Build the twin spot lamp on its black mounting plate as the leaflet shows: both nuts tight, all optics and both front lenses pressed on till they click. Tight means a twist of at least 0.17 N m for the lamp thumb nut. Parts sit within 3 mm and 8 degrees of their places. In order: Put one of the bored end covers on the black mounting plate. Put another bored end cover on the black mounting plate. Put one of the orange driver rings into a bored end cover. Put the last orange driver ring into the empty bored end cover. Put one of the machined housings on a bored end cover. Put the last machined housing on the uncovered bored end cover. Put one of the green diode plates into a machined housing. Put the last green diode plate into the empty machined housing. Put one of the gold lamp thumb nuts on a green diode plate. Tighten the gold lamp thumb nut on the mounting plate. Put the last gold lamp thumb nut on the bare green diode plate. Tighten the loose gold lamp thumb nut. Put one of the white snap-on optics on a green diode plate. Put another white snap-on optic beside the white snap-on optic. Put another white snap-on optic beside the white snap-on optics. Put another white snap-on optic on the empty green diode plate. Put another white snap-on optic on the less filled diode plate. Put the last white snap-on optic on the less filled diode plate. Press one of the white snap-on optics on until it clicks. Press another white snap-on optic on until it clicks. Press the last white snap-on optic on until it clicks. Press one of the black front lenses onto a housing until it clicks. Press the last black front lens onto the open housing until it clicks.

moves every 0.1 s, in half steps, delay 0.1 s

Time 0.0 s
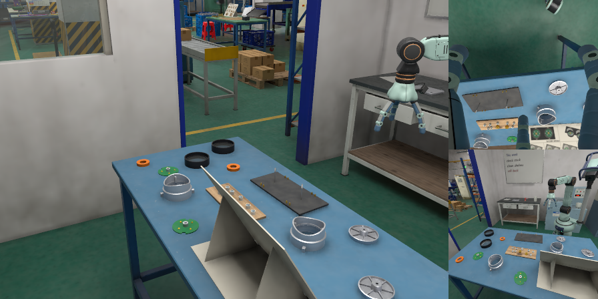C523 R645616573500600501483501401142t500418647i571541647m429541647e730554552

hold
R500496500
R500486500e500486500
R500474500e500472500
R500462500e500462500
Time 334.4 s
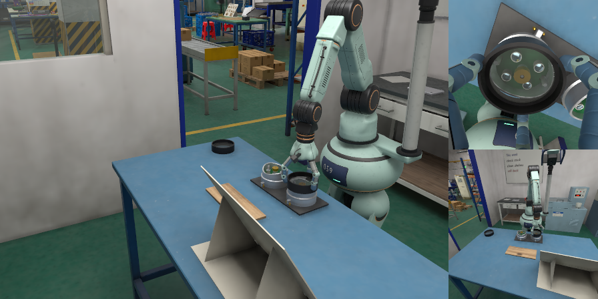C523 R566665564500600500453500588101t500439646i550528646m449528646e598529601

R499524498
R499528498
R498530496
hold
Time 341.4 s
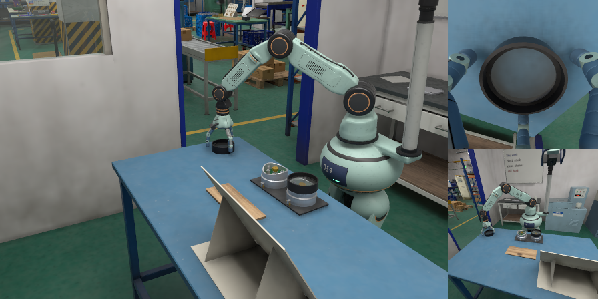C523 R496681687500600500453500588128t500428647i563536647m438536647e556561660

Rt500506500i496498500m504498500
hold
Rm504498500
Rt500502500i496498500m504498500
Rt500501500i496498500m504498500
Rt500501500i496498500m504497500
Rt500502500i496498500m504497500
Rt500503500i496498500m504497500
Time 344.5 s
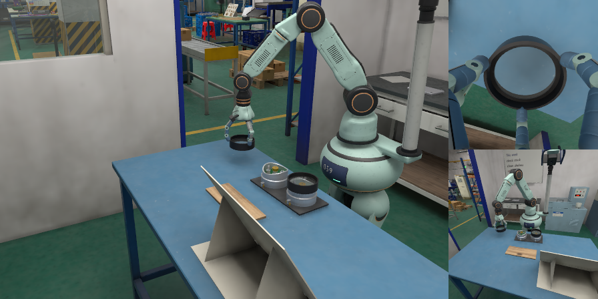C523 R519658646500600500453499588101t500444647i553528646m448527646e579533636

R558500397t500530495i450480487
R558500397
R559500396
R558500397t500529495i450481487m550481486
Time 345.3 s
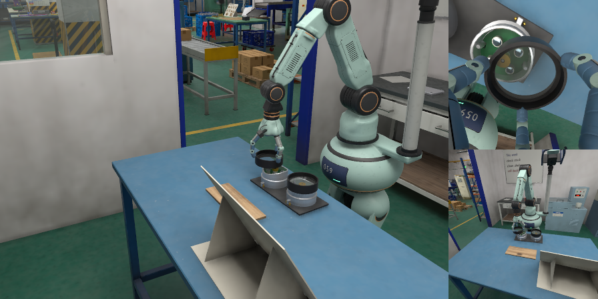C523 R542658604500600501453499588101t500445646i553529646m448528646e593526619

R513498474
R504500491
hold
Ri449481487m551482486
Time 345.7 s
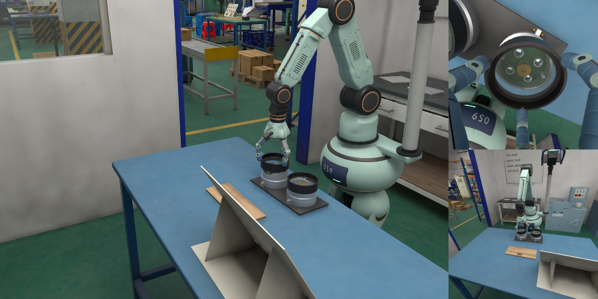C523 R546658597500600500453500588101t500444647i553529646m448528646e595526617

hold
R503500501t500526496i449482487
R504500503
R504500503
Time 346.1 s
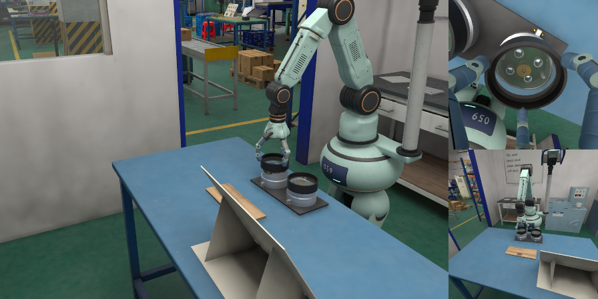C523 R546658597500600500453500588101t500445646i553529646m448528646e595526617

R504502503
R503510501t500525497i448482487m551483486
R500518500
R500520500
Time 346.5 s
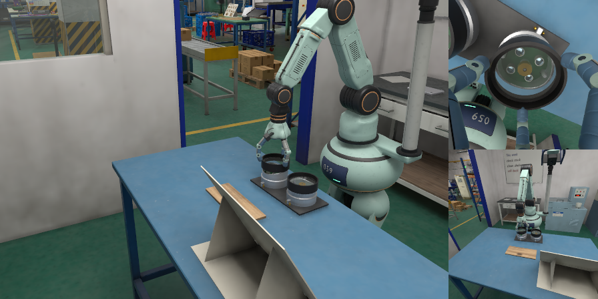C523 R547659598500600500453500588101t500445647i553529646m448528646e595526617

R500518500
R501514502
R499508503t500524497i448483487m551484486
R499506503
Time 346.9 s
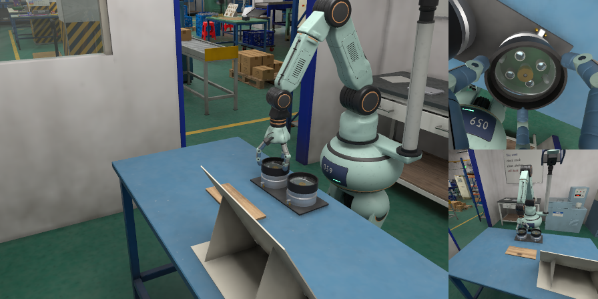C523 R547663597500600500453500588101t500444647i553529646m448529646e592527616

hold
Rt500523498i447484487
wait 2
R501512502
R501518502
R499524503t500531495i453474488m546475487
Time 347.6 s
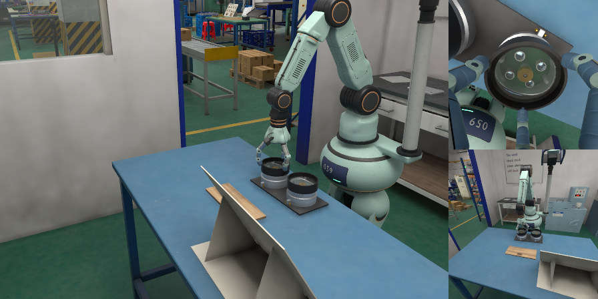C523 R547663597500600500453500588101t500444647i553529646m448529646e592528616

R499530503
R500530504
R501530502
R501522502
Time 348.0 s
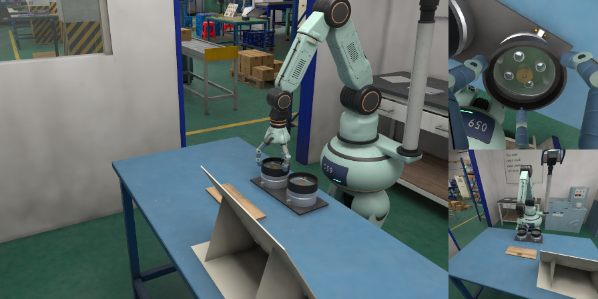C523 R547663598499600499453500588101t500443646i554527646m448526646e591528615

R501510502
R502502499
R502494499
hold
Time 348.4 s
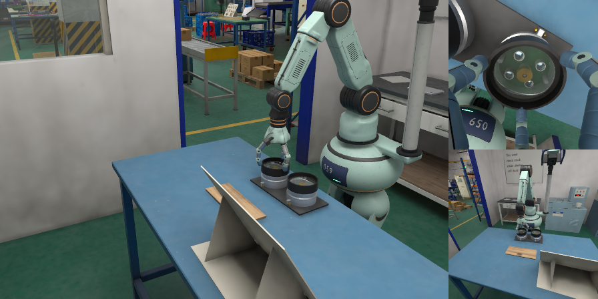C523 R547663598500600500453500588101t500443647i554527646m448526646e592528616

hold
R501494502
hold
Rt500525498i463482494m536482494
Rt500509500i487494500m513494500
Rt500499500i501501500m499501500
Rt500497500i503502500m497502500
Rt500495500i504502500m496502500
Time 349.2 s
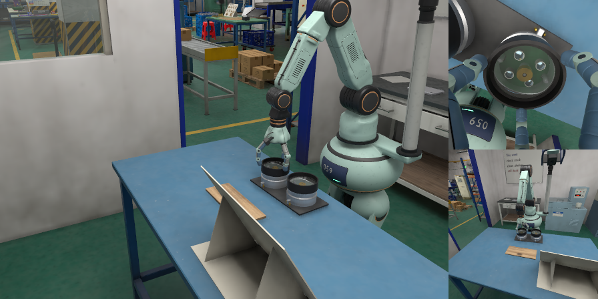C523 R547663598500600500453500588104t500441647i556528646m447527646e592527616

R500498500t500481499i513510500m487509500
Rt500481499i514512500m486511500
Rt500486500i508508500m489509500
Rt500496500i501503500
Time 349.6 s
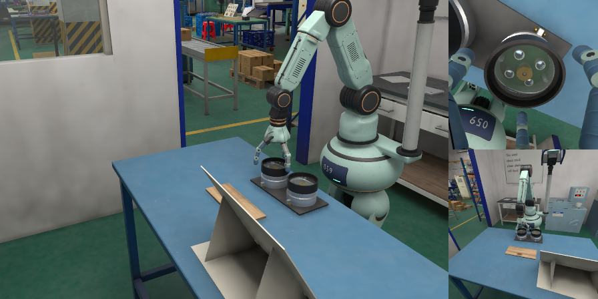C523 R547662598500600500453500588138t500423646i569538647m434536647e592527616

Rm500501500
hold
hold
hold
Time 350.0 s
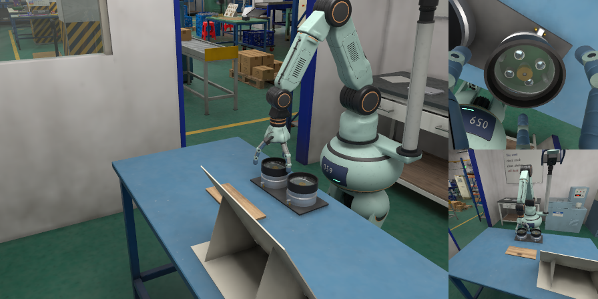C523 R547662598500600500453500588140t500422647i568539647m433539647e592527616

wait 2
R500498500
R500494500
R500490500
R502486499
R503466501
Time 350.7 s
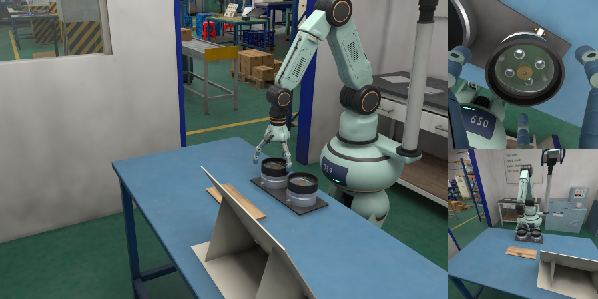C523 R547661598500600500453500588140t500422647i568539647m433539647e593527616

R503442501
R503418501
R506404503
R526416511
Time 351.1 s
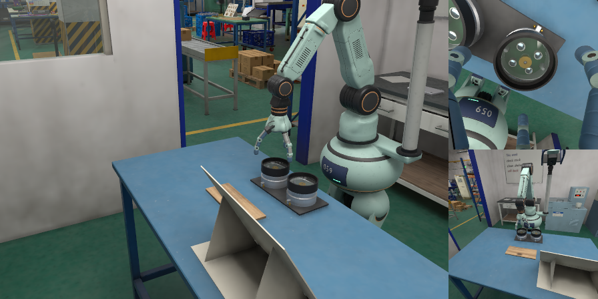C523 R547649598500600500453500588140t500422647i568539647m433539647e602522620

R547440520
R554470523
R547492520
R526500511
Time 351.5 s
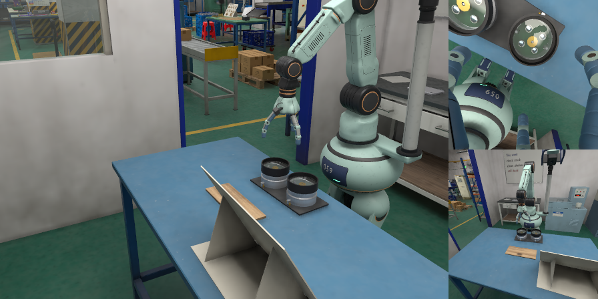C523 R556635601499600500453500588140t500422647i568539647m433539647e618517627

hold
hold
hold
hold
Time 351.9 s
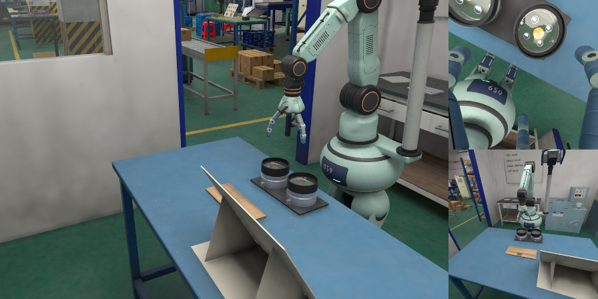C523 R559635603500600500453500588140t500422647i568539647m433539647e621517628

R501500502
hold
hold
hold
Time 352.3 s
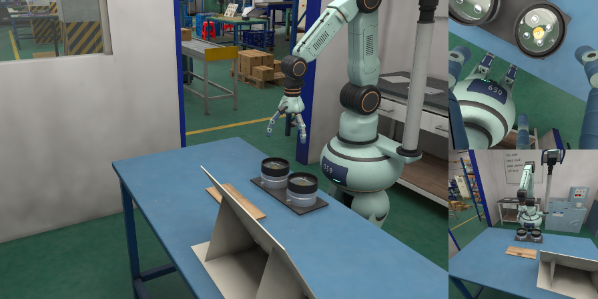C523 R559635603500600500453500588140t500422647i568539647m433539647e621517628

hold
hold
hold
hold
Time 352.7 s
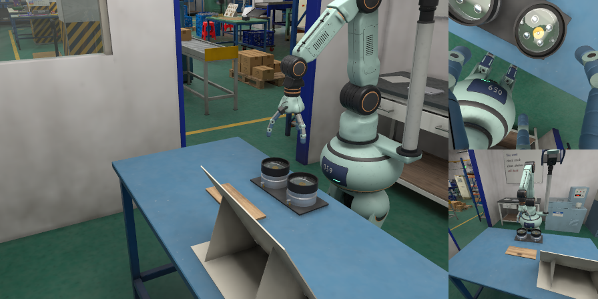C523 R559635603500600500453500588140t500422647i568539647m433539647e621517628

hold
hold
hold
hold
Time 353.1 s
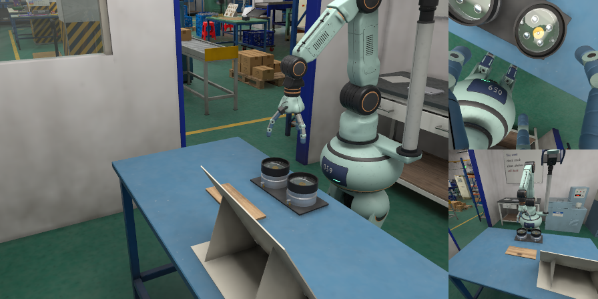C523 R559635603500600500453500588140t500422647i568539647m433539647e621517628

done
